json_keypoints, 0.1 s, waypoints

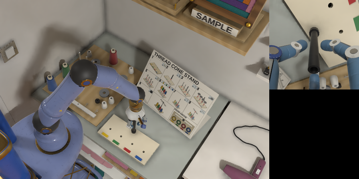R 379 -237 110, 1 1 -100, -51 86 1, 26, tips 0 -22 147, 18 11 146, -17 11 146. Base. Camera -275 -647 1439, 50 32 -80, 59 -81 4
{"arm": {"points": [377.3, -238.5, 229.8, 390.6, -256.8, 109.7, 367.0, -217.0, 109.9], "thumb": [0.0, -21.6, 147.0], "index": [18.3, 10.6, 146.4], "middle": [-17.5, 10.8, 146.1]}, "base": [0.0, 0.0, 0.000]}

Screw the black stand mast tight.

{"arm": {"points": [377.3, -238.2, 230.2, 389.6, -255.3, 110.1, 368.5, -218.0, 110.3], "thumb": [0.0, -17.6, 146.0], "index": [16.3, 9.6, 146.4], "middle": [-16.5, 9.8, 146.1]}}
